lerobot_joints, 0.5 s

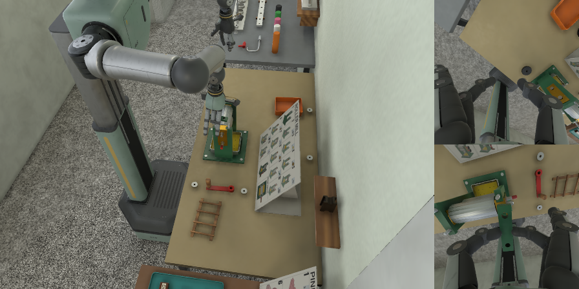R joints 100 22 -118 117 -64 -2 -80, 413 -84 285, -1 0 -100, -13 -99 0, 15, tips 0 -17 128, 23 78 145, 0 15 130, -23 89 140. L joints 109 73 -122 125 -75 -3 -91, 392 365 324, 0 -1 -100, 63 -78 0, 38, tips 0 29 145, 23 -100 131, 0 -27 147, -23 -103 129. Torso joints 923. Base. Camera 602 -990 1277, -13 61 -78, 99 15 -5
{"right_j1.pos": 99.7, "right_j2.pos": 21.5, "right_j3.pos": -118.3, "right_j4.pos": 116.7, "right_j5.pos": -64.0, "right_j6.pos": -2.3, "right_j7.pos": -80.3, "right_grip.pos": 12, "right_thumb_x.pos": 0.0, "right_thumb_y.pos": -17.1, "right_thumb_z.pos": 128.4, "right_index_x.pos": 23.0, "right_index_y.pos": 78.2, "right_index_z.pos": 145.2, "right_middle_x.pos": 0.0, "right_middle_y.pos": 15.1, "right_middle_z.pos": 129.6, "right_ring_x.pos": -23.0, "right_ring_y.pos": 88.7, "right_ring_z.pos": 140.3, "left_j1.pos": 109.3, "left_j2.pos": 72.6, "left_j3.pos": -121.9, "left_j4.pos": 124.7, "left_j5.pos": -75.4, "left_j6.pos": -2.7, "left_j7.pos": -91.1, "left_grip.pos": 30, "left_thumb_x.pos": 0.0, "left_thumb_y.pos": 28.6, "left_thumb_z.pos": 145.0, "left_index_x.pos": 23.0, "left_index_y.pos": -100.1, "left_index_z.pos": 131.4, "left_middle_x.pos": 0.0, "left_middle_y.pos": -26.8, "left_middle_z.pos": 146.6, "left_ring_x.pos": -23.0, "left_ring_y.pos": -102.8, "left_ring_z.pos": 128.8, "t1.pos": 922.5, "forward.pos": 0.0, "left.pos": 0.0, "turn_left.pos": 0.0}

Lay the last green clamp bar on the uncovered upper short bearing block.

{"right_j1.pos": 97.3, "right_j2.pos": 19.9, "right_j3.pos": -120.0, "right_j4.pos": 114.4, "right_j5.pos": -61.8, "right_j6.pos": -4.6, "right_j7.pos": -88.0, "right_grip.pos": 0, "right_thumb_x.pos": 0.0, "right_thumb_y.pos": -10.8, "right_thumb_z.pos": 125.0, "right_index_x.pos": 23.0, "right_index_y.pos": 77.9, "right_index_z.pos": 145.3, "right_middle_x.pos": 0.0, "right_middle_y.pos": 3.2, "right_middle_z.pos": 122.8, "right_ring_x.pos": -23.0, "right_ring_y.pos": 89.2, "right_ring_z.pos": 140.0, "left_j1.pos": 109.3, "left_j2.pos": 72.6, "left_j3.pos": -121.9, "left_j4.pos": 124.7, "left_j5.pos": -75.4, "left_j6.pos": -2.7, "left_j7.pos": -91.2, "left_grip.pos": 30, "left_thumb_x.pos": 0.0, "left_thumb_y.pos": 28.1, "left_thumb_z.pos": 145.2, "left_index_x.pos": 23.0, "left_index_y.pos": -103.3, "left_index_z.pos": 128.3, "left_middle_x.pos": 0.0, "left_middle_y.pos": -27.0, "left_middle_z.pos": 146.6, "left_ring_x.pos": -23.0, "left_ring_y.pos": -103.5, "left_ring_z.pos": 128.6, "t1.pos": 922.6, "forward.pos": 0.0, "left.pos": 0.0, "turn_left.pos": 0.0}
